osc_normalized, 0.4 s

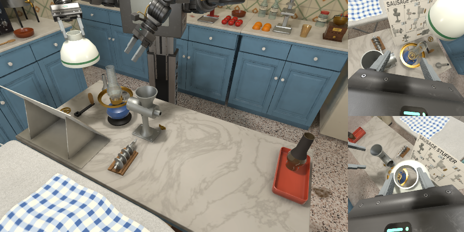R 565 -188 442, 50 43 -75, 66 -75 0, 57. L 544 40 372, 43 -50 -75, -76 -65 0, 80. Camera 1358 401 778, -74 -16 -65, -22 98 1

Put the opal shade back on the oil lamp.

[-0.068, 0.551, -0.061, -0.004, 0.001, 0.136, 0.12, 0.026, 0.168, 0.067, -0.004, -0.003, 0.001, -0.45]
